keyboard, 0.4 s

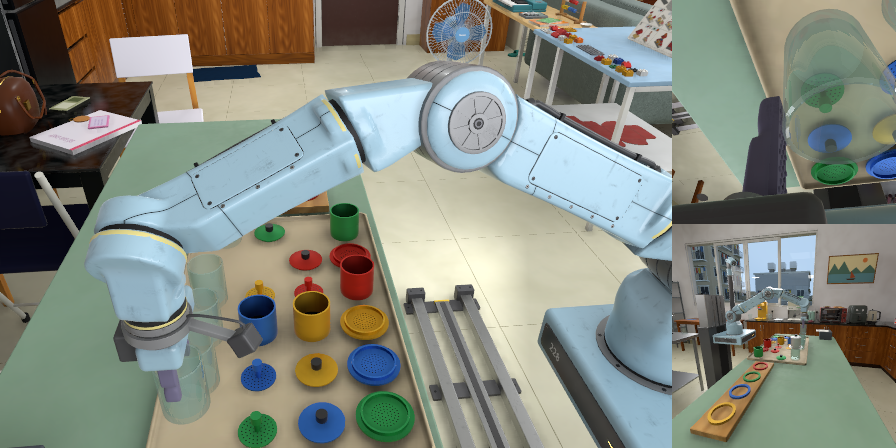R -183 476 406, -1 100 -1, -9 1 100, 57. Base. Camera 1428, 0 54 84, 100 0 0

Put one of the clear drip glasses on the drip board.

> d11 r47 w60 x9
